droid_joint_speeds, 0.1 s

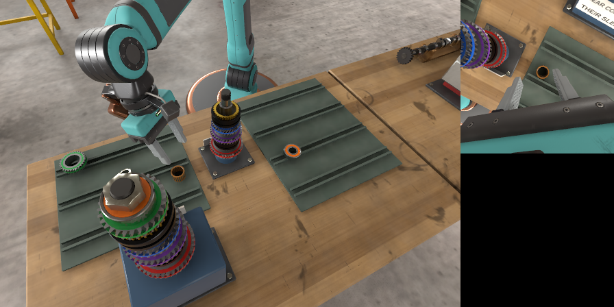R joints 40 13 83 18 83 92, 664 -425 112, 21 22 -95, 71 -70 0, 56. Camera 1014 -424 559, -54 21 -82, 34 94 1

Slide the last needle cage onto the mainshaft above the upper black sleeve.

[0.01, 0.01, 0.13, 0.01, -0.13, -0.05, 0.53]
